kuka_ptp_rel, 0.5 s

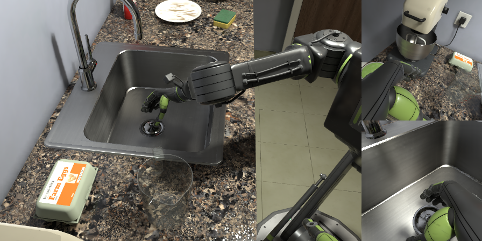R joints 93 12 130 112 -15 -54 -54, 347 -598 83, 64 -1 -77, -14 -98 -11, 79, tips 15 1 125, 21 95 126, 4 97 126, -12 97 121, -28 98 106. L joints 66 28 -31 104 -108 83 -112, 509 39 411, -15 -74 -65, -99 12 9, 96, tips 15 12 123, 21 -106 124, 4 -106 125, -13 -107 122, -28 -104 102. Torso joints 403. Camera 773 135 923, -42 -56 -72, -80 60 0

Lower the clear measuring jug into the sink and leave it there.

R: PTP_REL {A1 0.93, A2 -1.49, A3 -3.94, A4 4.22, A5 -8.26, A6 -17.87, A7 -7.30}
R: GRIP(40.5)
R: SET_thumb({thumb_x 0.0, thumb_y 15.2, thumb_z 0.0})
R: SET_index({index_x -0.1, index_y -18.9, index_z 0.3})
R: SET_middle({middle_x 0.1, middle_y -19.2, middle_z -0.2})
R: SET_ring({ring_x 0.1, ring_y -20.6, ring_z 0.2})
R: SET_little({little_x 0.0, little_y -20.0, little_z 2.6})
L: PTP_REL {A1 0.62, A2 0.21, A3 -0.41, A4 -0.22, A5 0.40, A6 -0.16, A7 0.20}
SET_torso({t1 -2.6})
